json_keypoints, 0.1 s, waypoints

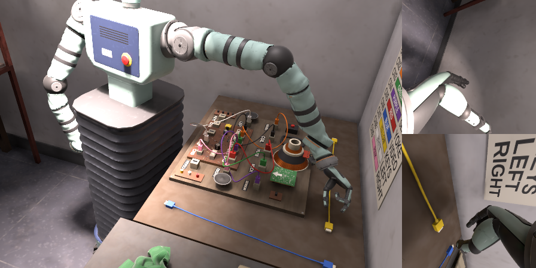R -21 -820 885, -69 -13 -72, 18 -98 0, 20, tips 13 17 104, 12 63 105, 6 36 62. L 52 303 710, 94 1 35, -27 -61 74, 81, tips 13 10 103, 18 -89 104, 3 -90 105. Base. Camera -846 -863 1613, 69 45 -56, 57 -82 4
{"right": {"points": [61.2, -804.4, 970.6, -25.0, -800.0, 884.8, -17.6, -839.3, 884.7], "thumb": [12.5, 16.7, 104.1], "index": [12.5, 62.6, 105.0], "middle": [5.5, 36.2, 62.2]}, "left": {"points": [-60.7, 301.9, 668.7, 38.4, 271.9, 747.5, 65.4, 333.6, 672.8], "thumb": [12.7, 10.4, 103.3], "index": [17.8, -89.1, 104.2], "middle": [3.4, -89.6, 105.2]}, "base": [0.0, 0.0, 0.000]}

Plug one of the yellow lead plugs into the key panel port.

{"right": {"points": [58.4, -803.5, 944.5, -27.9, -803.3, 858.8, -18.8, -842.5, 858.9], "thumb": [12.4, 16.9, 104.1], "index": [12.5, 63.0, 105.0], "middle": [5.5, 36.2, 62.3]}, "left": {"points": [-60.6, 301.7, 668.0, 38.4, 272.1, 747.1, 65.5, 333.7, 672.2], "thumb": [12.7, 10.2, 103.3], "index": [17.8, -89.0, 104.3], "middle": [3.4, -89.4, 105.3]}, "base": [-0.5, -0.1, 0.000]}
